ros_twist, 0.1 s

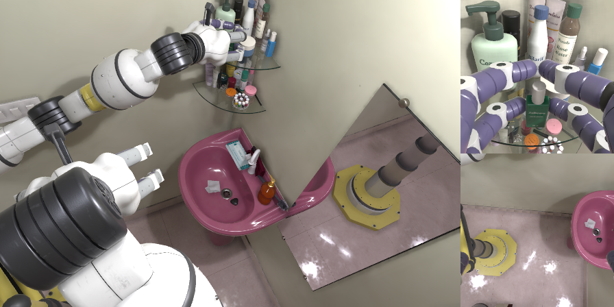R 417 -214 1611, 22 53 -82, 95 -30 6, 202, tips 29 -117 235, 29 116 235, -29 116 235, -29 -116 235. L 1068 1 1547, 92 17 -34, 21 -97 8, 1, tips 29 13 233, 29 -13 232, -29 -27 235, -29 27 235. Camera 356 -546 2171, 47 30 -83, 67 -73 12

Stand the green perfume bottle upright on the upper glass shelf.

right_twist: {linear: {x: 0.000, y: 0.000, z: 0.000}, angular: {x: 0.00, y: 0.00, z: 0.00}}
right_gripper: {position: 0.202}
right_thumb: {thumb_x: 0.000, thumb_y: 0.000, thumb_z: 0.000}
right_index: {index_x: 0.000, index_y: 0.000, index_z: 0.000}
right_middle: {middle_x: 0.000, middle_y: 0.000, middle_z: 0.000}
right_ring: {ring_x: 0.000, ring_y: 0.000, ring_z: 0.000}
left_twist: {linear: {x: 0.000, y: 0.000, z: 0.000}, angular: {x: 0.00, y: 0.00, z: 0.00}}
left_gripper: {position: 0.000}
left_thumb: {thumb_x: 0.000, thumb_y: 0.045, thumb_z: 0.009}
left_index: {index_x: 0.000, index_y: -0.063, index_z: 0.017}
left_middle: {middle_x: 0.000, middle_y: -0.065, middle_z: 0.019}
left_ring: {ring_x: 0.000, ring_y: 0.053, ring_z: 0.019}
